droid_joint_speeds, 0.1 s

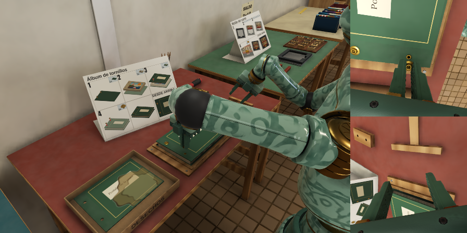R joints 41 21 -26 121 78 -139 -10, 524 -174 954, 51 8 -85, -84 -16 -52, 54. L joints 115 31 -127 90 127 -74 156, 533 197 910, 0 0 -100, -100 10 0, 10. Torso joints 300. Base. Camera 61 764 1554, 55 -61 -57, -75 -66 -3

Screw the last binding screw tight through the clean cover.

[0.00, 0.00, 0.00, -0.01, 0.00, 0.00, 0.00, 0.51, -0.06, -0.01, -0.01, -0.02, -0.06, 0.05, 0.00, 1.00, 0.000, 0.000, 0.000, 0.00]
